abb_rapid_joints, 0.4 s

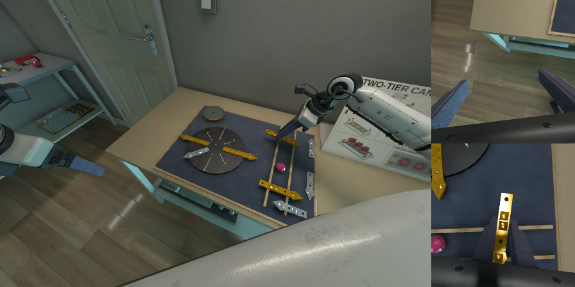R joints 22 70 -18 102 -100 80 -22, 468 -399 68, 27 22 -94, 64 -77 1, 21. L joints 64 62 -48 126 -107 103 31, 437 290 176, 31 4 -95, -36 -92 -16, 128. Torso joints 305. Base. Head -16 50. Camera 144 -21 509, 61 -18 -77, -28 -96 0
T_ROB_R: MoveAbsJ [21.9,69.6,-18.1,102.4,-100.3,79.9,-22.0], vmax, fine, tool0;
T_ROB_R: g_MoveTo 20.8;
T_ROB_L: MoveAbsJ [63.6,62.5,-48.3,125.9,-106.5,103.3,31.2], vmax, fine, tool0;
T_ROB_L: g_MoveTo 128.0;
Set_torso [304.7];
Set_base [0.0,0.0,0.0];
Set_head [-16.1,50.3];

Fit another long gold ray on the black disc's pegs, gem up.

T_ROB_R: MoveAbsJ [28.2,58.5,-25.0,120.4,-119.2,90.5,23.0], vmax, fine, tool0;
T_ROB_R: g_MoveTo 9.2;
